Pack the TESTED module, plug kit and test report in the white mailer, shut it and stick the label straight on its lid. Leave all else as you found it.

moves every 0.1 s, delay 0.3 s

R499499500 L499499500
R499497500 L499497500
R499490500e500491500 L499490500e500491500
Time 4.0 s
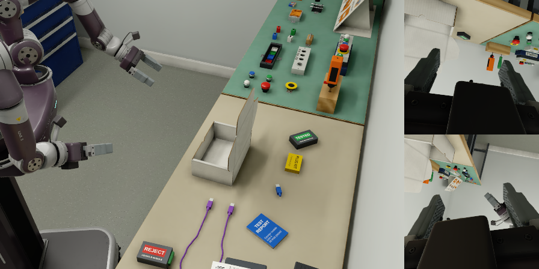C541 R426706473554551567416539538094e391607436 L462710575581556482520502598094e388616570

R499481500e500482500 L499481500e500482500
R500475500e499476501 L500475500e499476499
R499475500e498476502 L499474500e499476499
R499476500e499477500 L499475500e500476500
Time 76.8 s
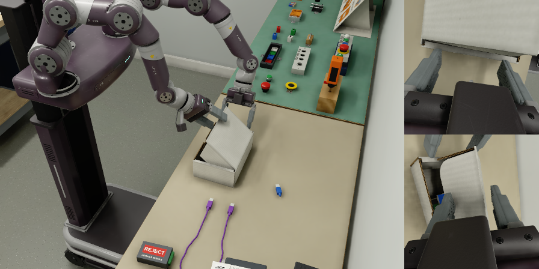C541 R516726524574566511566430474058e451622517 L533743540483589458407500537089e501639579

R493516502
R491514503
R489511504500500500504
R488509504
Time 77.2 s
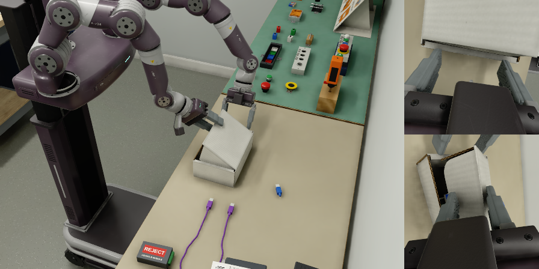C541 R514732525574566511567430474042e452626518 L533743540483589458407500537089e501639579

R488508504
R490508503
R493507502
R496504501
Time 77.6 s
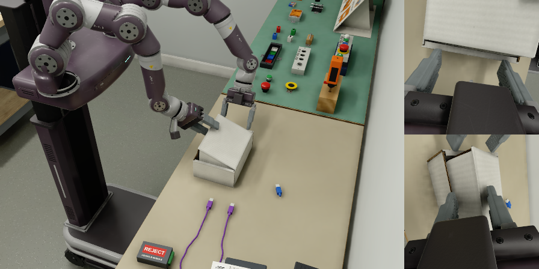C541 R510736527574566511566430474047e452630519 L533743540483589458407500537089e501639580

R498501500500500500500
R499500500
hold
hold
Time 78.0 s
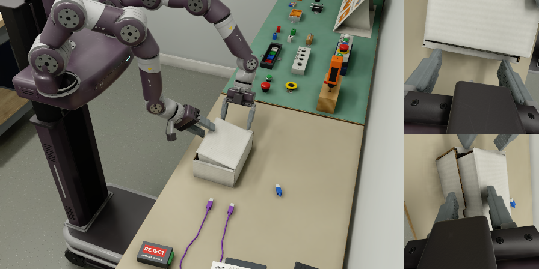C541 R507739528574566511566429475047e453632520 L533743540483589458407500537089e501639580

R499502500
R498504500
R498505500
R499505500
R499505500
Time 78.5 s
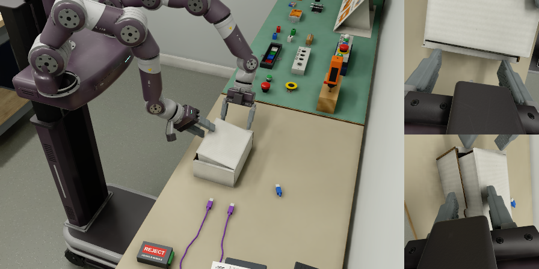C541 R507740528574566511566429475047e453633520 L533743540483589458407500537089e501639580

R499505500
R499506500
R499506500
R499506500
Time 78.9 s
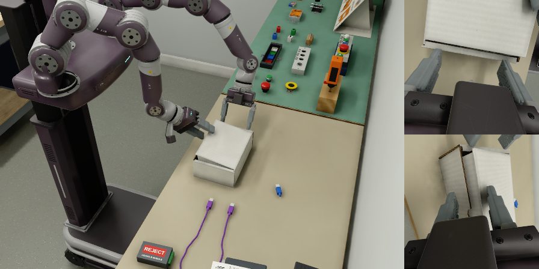C541 R507742528575566511566429475047e453635520 L533743540483589458407500537089e501639579

R499505500
R500505500
R500505500
R500505500
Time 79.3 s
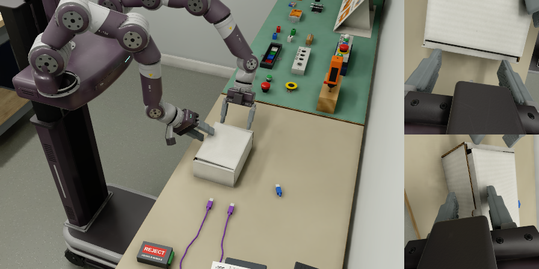C541 R507745528575566511566429475047e454637521 L533743540483589458407500537089e501639580

R500505499
R500506499
R499506499
R499504500
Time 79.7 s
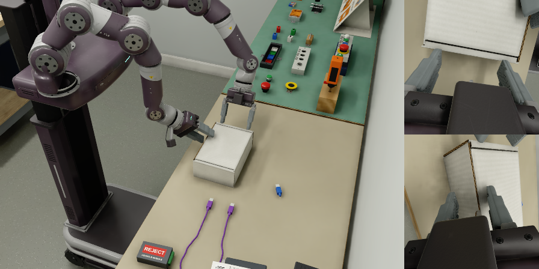C541 R507747528575566511566429475047e454639521 L533743540483589458407500537089e501639580

hold
hold
R492498499 L500500502
R485492497 L502492507
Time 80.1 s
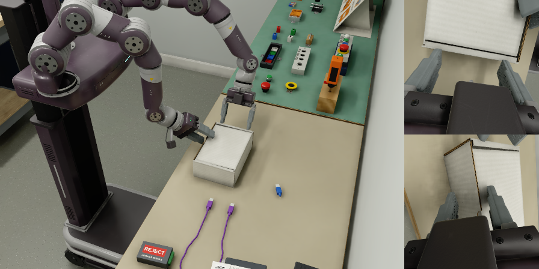C541 R507748528575565511565428475047e455641521 L533743540483589458407500537089e501639579

R479483491500500501500 L507480515
R478476483499500499500 L512471523
R482477470498501498500 L516469528
R489480459497502498483 L519472530501500500460
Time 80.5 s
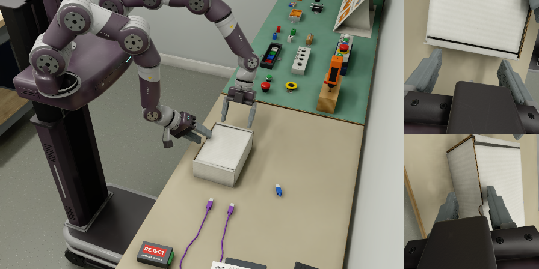C541 R503746527574566511566429475046e453639520 L534741542483590459407500537090e501637580

R495482451496503498500 L517479525501500500460
R497482447496503497500 L513486518501500500460
R497482445495503497500 L507491509500500499460
R497483446495503497500 L500496503500500500460
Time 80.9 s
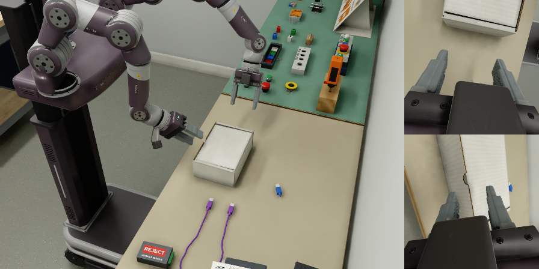C541 R497737514576565508564427476031e449631511 L542729554484590459407500537057e502630588

R498486446495503497500 L498499500500500500487
R499488445495503497500
R501490446495504497500
R502491446495504497500
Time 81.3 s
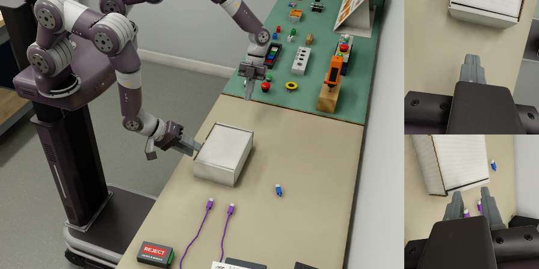C541 R496730492579562501560423478029e444625496 L544726558484590459407500537000e502629591

R503492446495503497500
R504493445495503497500
R505497446495504497500
R507499446495504497500
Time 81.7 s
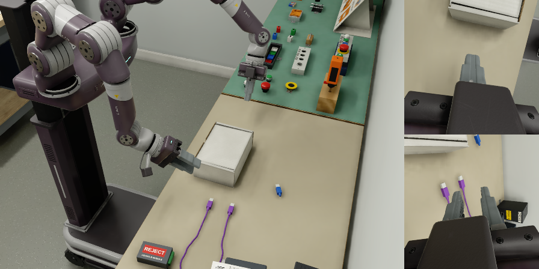C541 R497726469581558494556419481029e438624483 L545727557484590459407500537000e502629591

R508501447495503498500
R509502447495503498500
R509503448496503497500
R509503450496503497500
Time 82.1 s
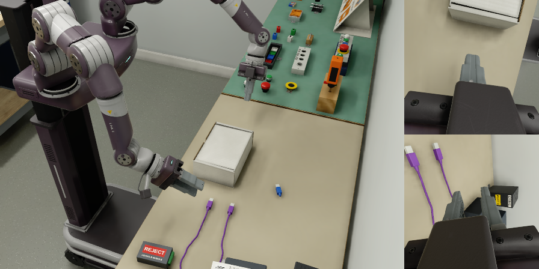C541 R500725446583554487552416484029e435628472 L544727557484590459407500537000e502629591

R507501460497503498500
R505500472497502499500
R503499486
hold
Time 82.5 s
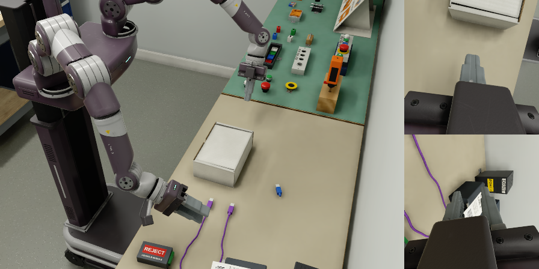C541 R504727424585550481548413487029e433636463 L545727557484590459407500537000e502629591

hold
hold
hold
R499500501
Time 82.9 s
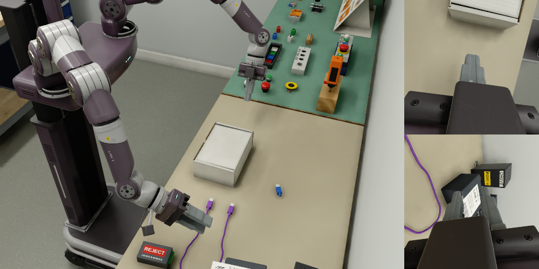C541 R505727418585549479548413488029e433639460 L544727557484590459407500537000e502629591

B500496500
R499499501 B502483500
B504467500
B505455500
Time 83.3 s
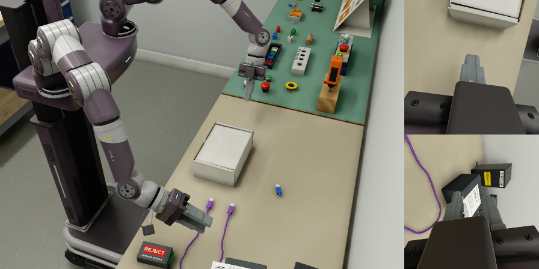C541 R505727418585549479548413488029e433640460 L544727557484590459407500537000e502629591

B505452499
B505456499
B504470499
B501487500
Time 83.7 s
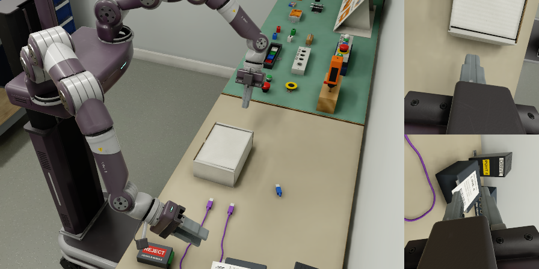C541 R501727405584549479548413488029e430640449 L541727544484590459407500537000e499629580

hold
hold
hold
hold
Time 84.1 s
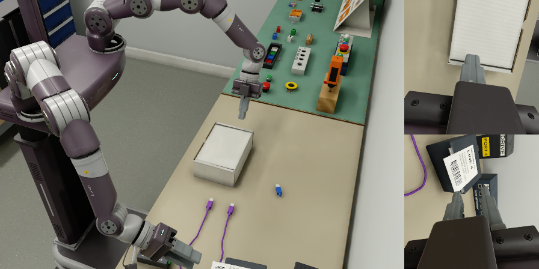C541 R498728393585549479548413488029e426639436 L537727532484590460407500538000e495629567

hold
hold
hold
hold
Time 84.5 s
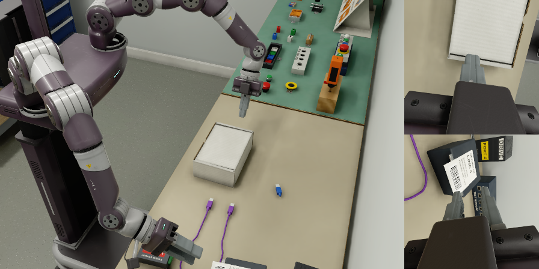C541 R498727395585549479548413488029e426640436 L538727533484590459407500537000e495629567

hold
R500500501500500499500
R501506500499500496500
R504514500498500492500
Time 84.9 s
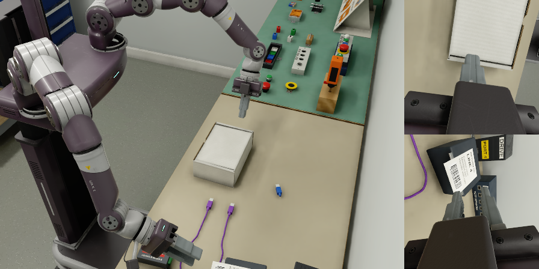C541 R498727395585549479548413488029e426640436 L538727533484590459407500537000e495629567

R507523500497500487500
R510528500496500483500
R512527500496500484500
R514522499497500487500
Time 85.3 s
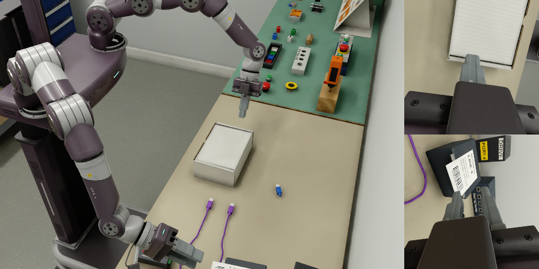C541 R500732394588542478541409490029e427645436 L538727533484590459407500537000e495629567

R516513498498500492500
R515506498
R510500498499501499500
R505498500
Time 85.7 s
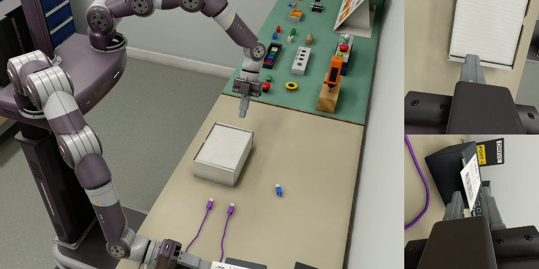C541 R506743394595522477522403494029e427668436 L538727533484590459407500537000e495629567

hold
hold
R499498500
R499498500500500500470
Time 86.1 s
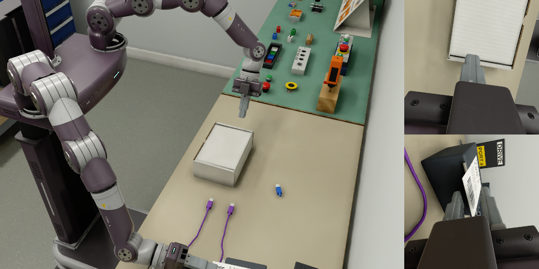C541 R510744393595521476520402495029e429674437 L538727533484590459407500537000e495629567

hold
hold
hold
R498496501500500499500
R497489502499500498500
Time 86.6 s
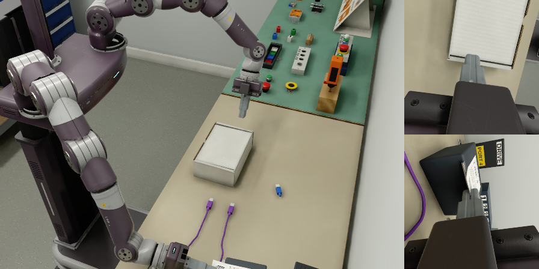C541 R510743393595521476520402495000e429674437 L538727533484590459407500537000e495629567

R495479503499500495500
R493471506499500493500
R495469513498500493500
R498475526498500494500
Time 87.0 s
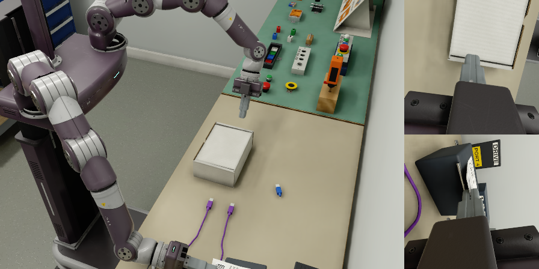C541 R510741393595519476518402496000e429673437 L538727533484590460407500537000e495629567

R501483539499501496500
R503489549500501498500
R504492555500501499500
R503493558500501499500
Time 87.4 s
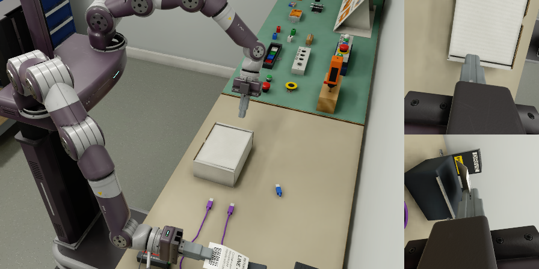C541 R508730400596510475509400498000e429664439 L538727533484590459407500537000e495629567

R503494558500501499500
R503494557500501499500
R504496557500501499500
R504497558500501499500
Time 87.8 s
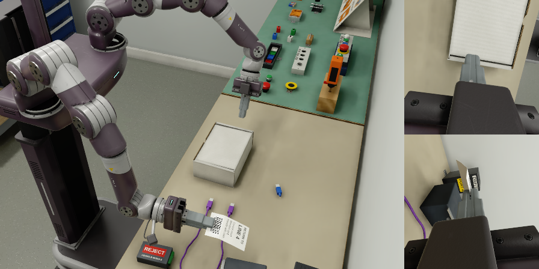C541 R509727422596509473509400498000e435656450 L538727533484590459407500537000e495629567

R503498558500501500500
R503499557500501500500
R503499556501501499500
R503500556501501499500
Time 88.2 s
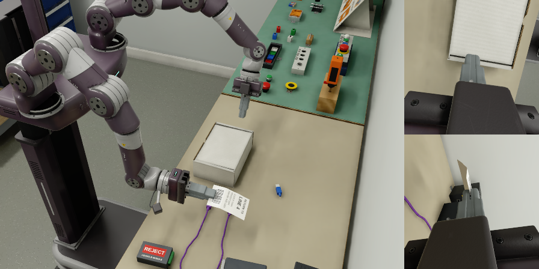C541 R511726446595509471509400498000e442653466 L538727533484590459407500537000e495629567

R503499556500502500500
R503500556
R502502556500501500500
R501504555501501499500
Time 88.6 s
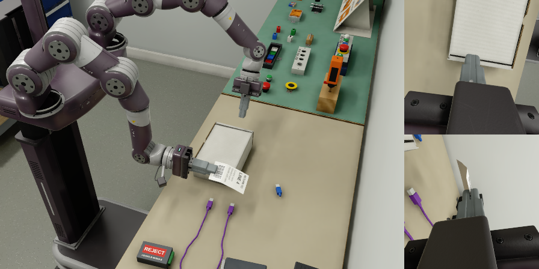C541 R512726469595509469508400497000e446652486 L538727533484590459407500537000e495629567

R501505555501502499500
R501507554500502500500
R501508551500502501500 L498500495
R500509545 L496503488
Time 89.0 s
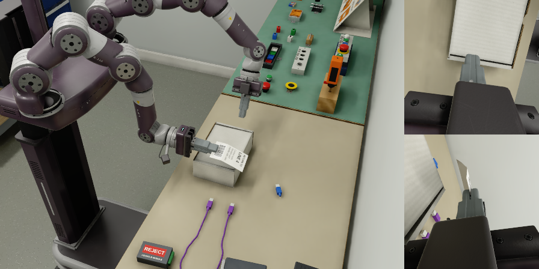C541 R513727493594508466508400497000e446654507 L538727533484590459407500537000e495629567

R498513534501501500500 L493506478
R496517519 L490510469
R495518509 L489512463
R496515503 L489513461
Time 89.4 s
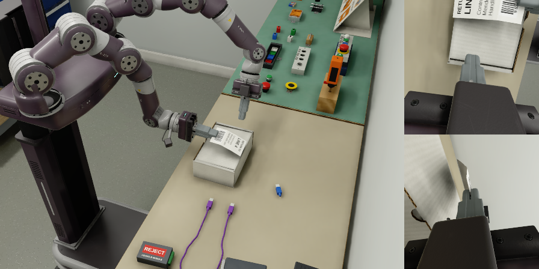C541 R514730512593509464508400497000e443659524 L537727531484590459407500537000e495630566

R497510501 L490510465
L491508473
L495504484
hold
